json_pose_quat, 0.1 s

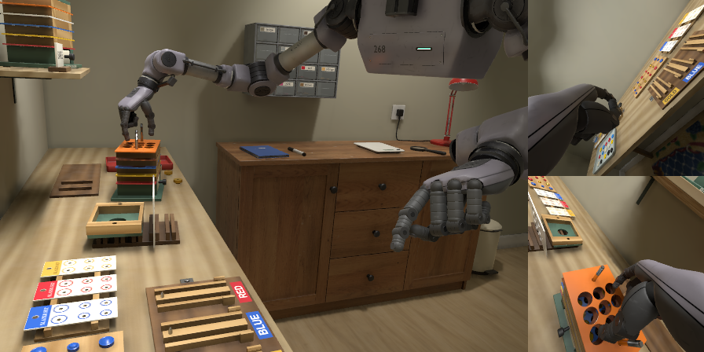R 502 -584 181, -10 3 -99, 98 16 -9, 45, tips 15 5 125, 24 87 126, 5 44 74, -11 40 66, -27 38 60. L 472 388 185, 43 30 -85, -90 25 -36, 0, tips 32 -78 94, 26 -110 121, 5 -40 64, -11 -38 59, -27 -36 54. Base. Camera 926 629 396, -58 -78 -26, -81 58 5
{"right": {"position": [0.502, -0.584, 0.181], "rotation": [0.046, -0.647, -0.761, 0.022], "gripper": 0.045, "thumb": [0.015, 0.005, 0.125], "index": [0.024, 0.087, 0.126], "middle": [0.005, 0.044, 0.074], "ring": [-0.011, 0.040, 0.066], "little": [-0.027, 0.038, 0.060]}, "left": {"position": [0.472, 0.388, 0.185], "rotation": [0.269, -0.610, 0.745, -0.021], "gripper": 0.000, "thumb": [0.032, -0.078, 0.094], "index": [0.026, -0.110, 0.121], "middle": [0.005, -0.040, 0.064], "ring": [-0.011, -0.038, 0.059], "little": [-0.027, -0.036, 0.054]}, "base": [0.000, 0.000, 0.000]}

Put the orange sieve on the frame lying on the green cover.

{"right": {"position": [0.503, -0.583, 0.163], "rotation": [0.042, -0.644, -0.764, 0.022], "gripper": 0.044, "thumb": [0.016, 0.006, 0.124], "index": [0.024, 0.085, 0.126], "middle": [0.005, 0.043, 0.074], "little": [-0.027, 0.037, 0.060]}, "left": {"index": [0.027, -0.110, 0.121], "middle": [0.005, -0.040, 0.065]}}
